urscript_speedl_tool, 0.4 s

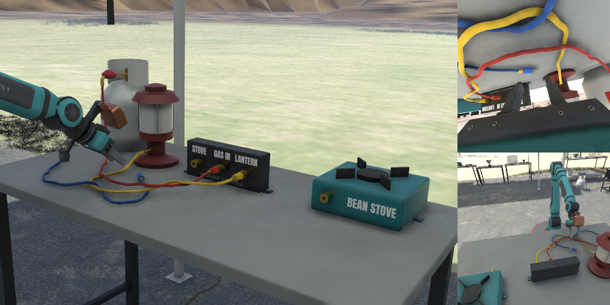R -311 445 1485, 51 68 52, -71 0 70, 44. Base. Camera 521, 1 27 96, 100 -3 0

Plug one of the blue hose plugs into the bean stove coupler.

speedl(in_tool([-0.010, -0.009, 0.015, -0.21, 0.02, -0.19]), a=5)
rq_move(153)
set_base([0.000, 0.000, 0.000])
